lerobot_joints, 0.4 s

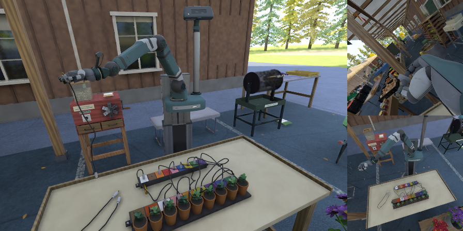R joints 50 23 92 -18 90, 558 -545 613, 97 -22 -11, -23 -97 -8, 1, tips 18 35 106, 19 56 107, 7 45 63. Torso joints 792. Base. Camera 1317 -181 712, -93 10 -37, 13 99 -5
{"j1.pos": 50.2, "j2.pos": 23.3, "j3.pos": 92.4, "j4.pos": -17.8, "j5.pos": 89.8, "grip.pos": 1, "thumb_x.pos": 17.9, "thumb_y.pos": 34.8, "thumb_z.pos": 105.7, "index_x.pos": 18.6, "index_y.pos": 56.4, "index_z.pos": 107.4, "middle_x.pos": 6.5, "middle_y.pos": 44.8, "middle_z.pos": 62.5, "t1.pos": 792.3, "forward.pos": 0.0, "left.pos": 0.0, "turn_left.pos": 0.0}

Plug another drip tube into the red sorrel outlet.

{"j1.pos": 46.8, "j2.pos": 21.4, "j3.pos": 107.0, "j4.pos": -28.9, "j5.pos": 70.9, "grip.pos": 0, "thumb_x.pos": 19.6, "thumb_y.pos": 54.6, "thumb_z.pos": 92.8, "index_x.pos": 23.6, "index_y.pos": 36.5, "index_z.pos": 93.6, "middle_x.pos": 6.5, "middle_y.pos": 44.7, "middle_z.pos": 62.5, "t1.pos": 792.3, "forward.pos": 0.0, "left.pos": 0.0, "turn_left.pos": 0.0}
